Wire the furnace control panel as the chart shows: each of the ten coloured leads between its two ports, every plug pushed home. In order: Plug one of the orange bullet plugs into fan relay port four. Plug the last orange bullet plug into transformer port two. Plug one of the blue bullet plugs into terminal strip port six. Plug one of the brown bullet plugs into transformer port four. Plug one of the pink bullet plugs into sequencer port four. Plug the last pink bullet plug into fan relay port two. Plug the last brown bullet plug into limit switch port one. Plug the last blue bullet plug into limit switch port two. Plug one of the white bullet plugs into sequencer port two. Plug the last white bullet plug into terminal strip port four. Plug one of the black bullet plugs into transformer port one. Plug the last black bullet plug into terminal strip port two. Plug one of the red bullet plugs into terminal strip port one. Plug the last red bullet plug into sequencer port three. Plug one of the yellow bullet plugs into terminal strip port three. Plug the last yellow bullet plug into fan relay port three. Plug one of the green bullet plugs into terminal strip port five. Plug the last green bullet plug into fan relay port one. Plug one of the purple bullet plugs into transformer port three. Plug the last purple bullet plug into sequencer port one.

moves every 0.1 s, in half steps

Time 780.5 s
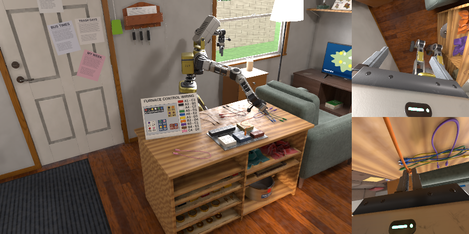C527 R670726701562576520470500595011e615661756 L610660914500600500498500400110e559611965

R488434496488498537500
R482436495488498537500
R470444491488496537500
R460456486488496537500
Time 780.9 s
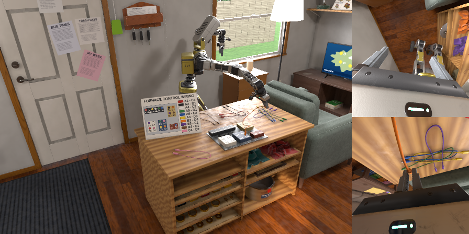C527 R665712700538592513468500595011e618653760 L610660914500600500498500400110e559611965

R450472483488496537500
R442486481488496537500
R436498480488498537500e500502500
R435500478487498535500
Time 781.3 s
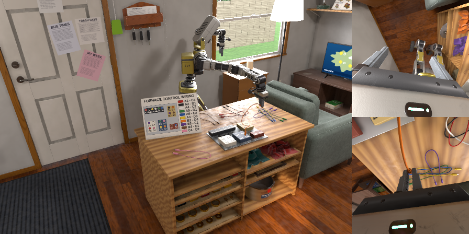C527 R653708696512599504466500594011e618652760 L610660914500600500498500400110e559612965

R436500480487496535500
R436500480488496537500
R436502480487496538500
R435502478485496536500
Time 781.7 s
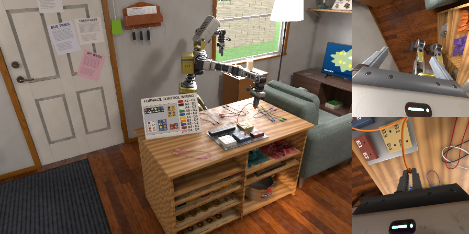C527 R639708691485599494463500593011e618656760 L610660914500600500498500400110e559612965

R436504480485498536500
R439510480485498536500
R447526482485496536500
R460542486486496533500
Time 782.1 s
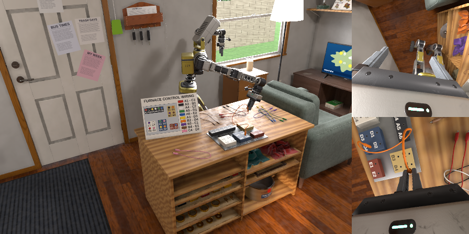C527 R627711687460590483461500592011e617665761 L610660914500600500498500400110e559612965

R473558492489498527500
R485566496492498520500
R493558497
R499542498499500503500
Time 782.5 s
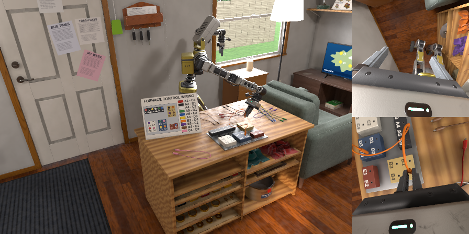C527 R622724685447581476459500591011e613673759 L610660914500600500498500400110e559612965

R501526502
R501518502
hold
hold
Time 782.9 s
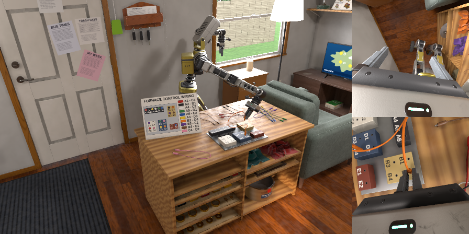C527 R623728685447581477460500592011e611674757 L610660914500600500498500400110e559612965

hold
R502504499
R501508497
R499512498
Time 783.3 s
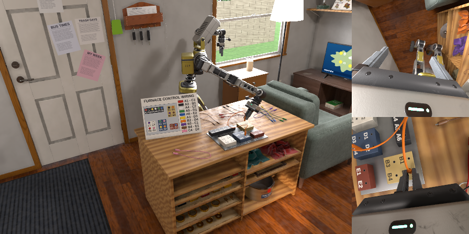C527 R623729685447581477460500592011e611674757 L610660914500600500498500400110e559612965

R500514500
R500518500
R499522498
R499526498
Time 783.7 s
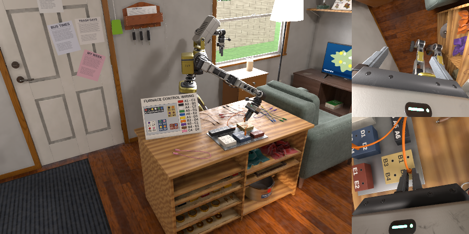C527 R623732685446581477460500592011e610675755 L610660915500600500498500400110e559612965

R499532498
hold
hold
R499516498
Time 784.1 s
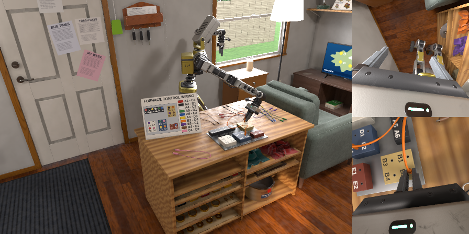C527 R623732685446581476460500592011e609675754 L609660915500600500498500400110e559612965

R499508498
R499506498
hold
hold
R500502500500500500500
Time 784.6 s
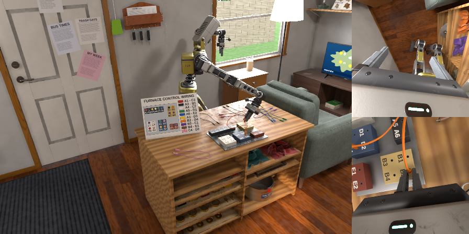C527 R623732685447581477460500592011e610675755 L610660914500600500498500400110e559612965

hold
hold
hold
R500500500
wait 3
R500500500500500500515
R500500500500500500509
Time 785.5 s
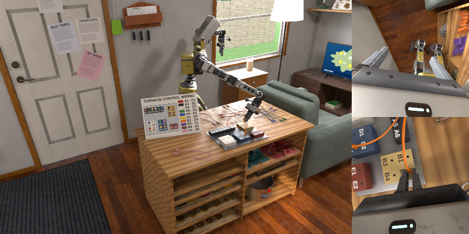C527 R623732685447581477460500592011e610675755 L610660914500600500498500400110e559612965

hold
hold
R503492501
R512462504
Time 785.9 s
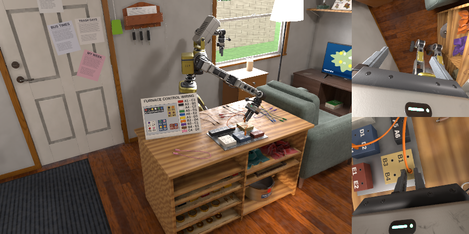C527 R623731685447581477460500592020e610675755 L610660914500600500498500400110e559612965

R522428507
R527406511
R527400511500496500500
R524414511501488502500
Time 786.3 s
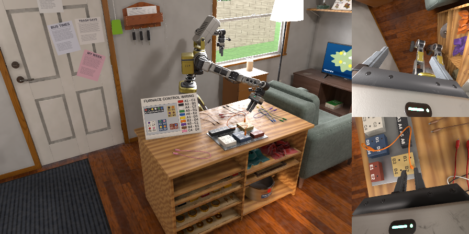C527 R629711688448582476458500591020e615668759 L610660914500600500498500400110e559612965

R517432508501480504500
R513450506502470506500e520488534
R511460502503464508500
R509466503504462509500
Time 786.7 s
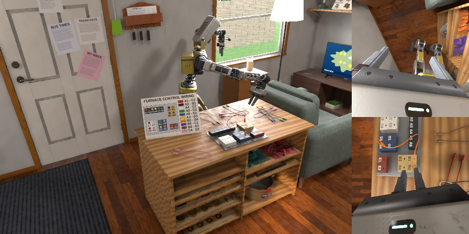C527 R632700689451580465438496579020e618665766 L610660914500600500498500400110e559612965

R508468502504462509500
R512470504504464509500
R518474505502464511500
R522480505502464513500
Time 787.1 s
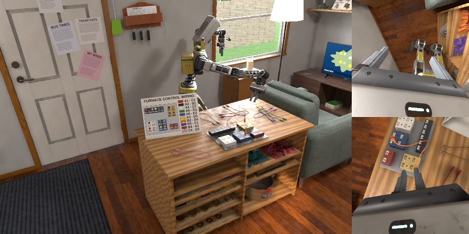C527 R635694690456577454420489558020e620666773 L610660914500600500498500400110e559612965

R526484507502464513500
R530488506502464513500
R530494506502464513500
R530498506503466515500
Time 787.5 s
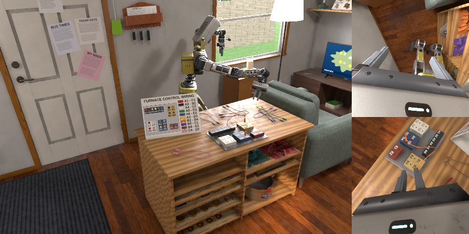C527 R641692691462574444409479535020e620668778 L610660914500600500498500400110e559612965

R526500507503468515500
R517500503501482509500
R506500501499494503500
hold
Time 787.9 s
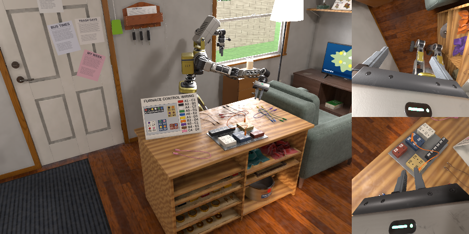C527 R644692692465572440406474524020e620669780 L610660914500600500498500400110e559612965

hold
R512500504500486507500
R525500505500472514500e500502519
R529500507500466519500
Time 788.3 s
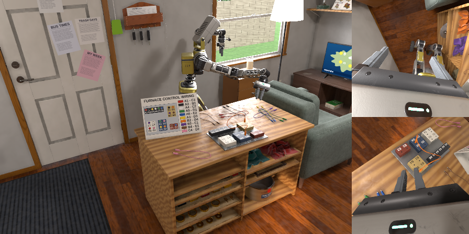C527 R647692692467570437406469514020e620669782 L610660914500600500498500400110e559612965

R529498507500466519500
R528500506500468519500
R528500506500468519500
R529502507500468522500
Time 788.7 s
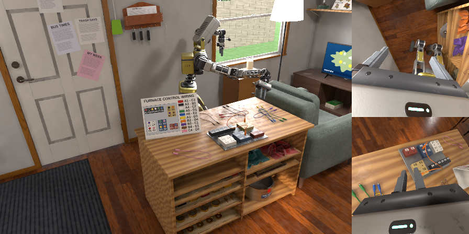C527 R654692694475566429412454488020e620671785 L610660914500600500498500400110e559612965

R529500507500468522500
R526500507500468522500
R526500507500468522500
R526500507498470523500
